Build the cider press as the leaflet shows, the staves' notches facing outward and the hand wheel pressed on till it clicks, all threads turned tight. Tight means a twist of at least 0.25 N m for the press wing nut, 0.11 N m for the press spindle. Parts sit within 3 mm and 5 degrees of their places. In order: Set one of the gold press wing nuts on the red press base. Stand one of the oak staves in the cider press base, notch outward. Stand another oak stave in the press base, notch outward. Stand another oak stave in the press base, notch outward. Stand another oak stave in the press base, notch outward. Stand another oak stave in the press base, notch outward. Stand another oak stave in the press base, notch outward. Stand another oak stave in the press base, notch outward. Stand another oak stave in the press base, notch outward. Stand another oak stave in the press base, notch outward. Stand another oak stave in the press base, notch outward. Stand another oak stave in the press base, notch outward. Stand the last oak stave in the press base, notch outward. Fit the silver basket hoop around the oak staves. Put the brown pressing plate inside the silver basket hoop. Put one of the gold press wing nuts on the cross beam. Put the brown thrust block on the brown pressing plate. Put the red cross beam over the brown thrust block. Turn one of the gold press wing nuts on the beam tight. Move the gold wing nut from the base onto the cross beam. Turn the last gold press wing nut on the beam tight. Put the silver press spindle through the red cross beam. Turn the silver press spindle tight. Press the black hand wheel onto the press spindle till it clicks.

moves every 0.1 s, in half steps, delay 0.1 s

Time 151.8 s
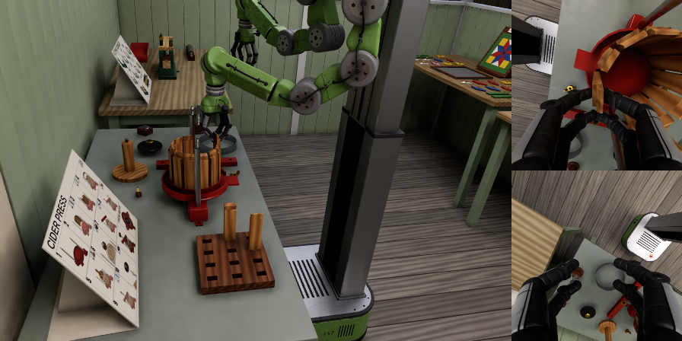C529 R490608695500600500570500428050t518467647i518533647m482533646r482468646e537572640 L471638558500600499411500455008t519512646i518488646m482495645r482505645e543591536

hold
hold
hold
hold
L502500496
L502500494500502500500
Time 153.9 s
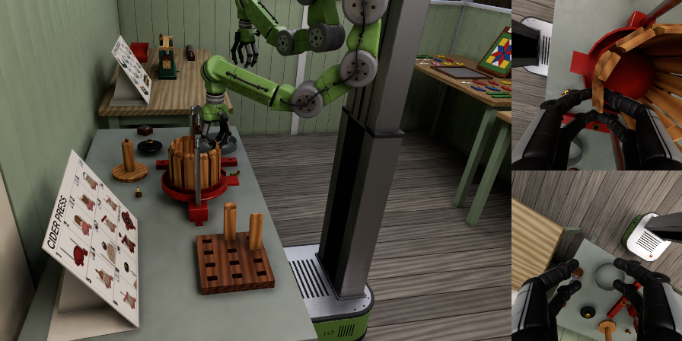C529 R490608695500600500570500428050t518467647i518533647m482533646r482468646e537572640 L471645557500600499410500457008t519512646i518488646m482495645r482505645e544593535

hold
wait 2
L502502498t500492497i500512496m500511495r500489495
L502500498t500501500i500501500m500501500r500499500
Li500499500m500499500r500501500
L504500498t500501500i500498500m500499500r500501500
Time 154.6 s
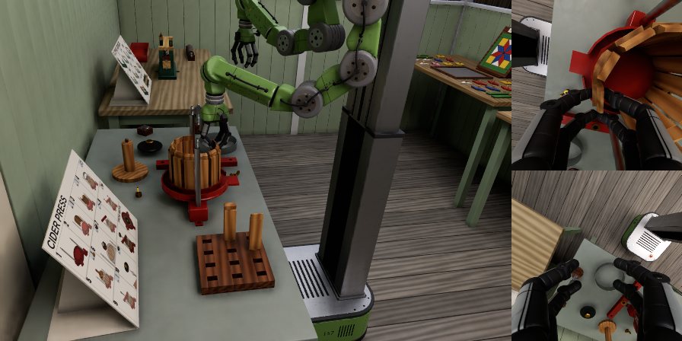C529 R490608695500600500570500428050t518467647i518533647m482533646r482468646e537572640 L470645557500600499410499457011t519514646i518487646m482494646r482506646e544593535

L504498498t500501499m500498499r500502499
L502492498t500502500i500498500r500502500
L502468498t500506500i500495500m500490500r500509500
L502446498m500490501r500510501
L502438498t500502500i500497500m500491501
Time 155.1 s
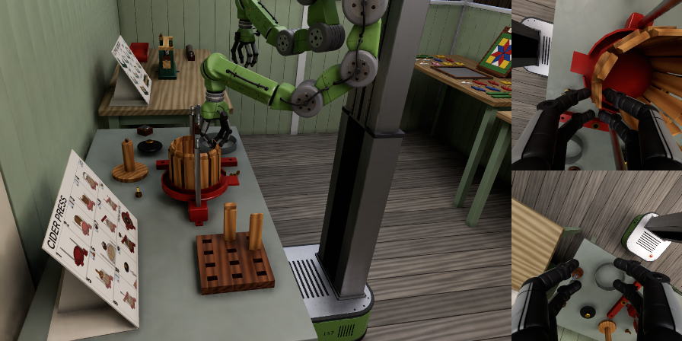C529 R490608695500600500570500428050t518467647i518533647m482533646r482468646e537572640 L471639557499600499410499457021t519519646i518482646m482486646r482514646e544592535

L506448492500496500500
L515462468500486500500
Re500502500 L524478437500474498500r500501500e525490477
L537494403500460498500
L546504379500450498500
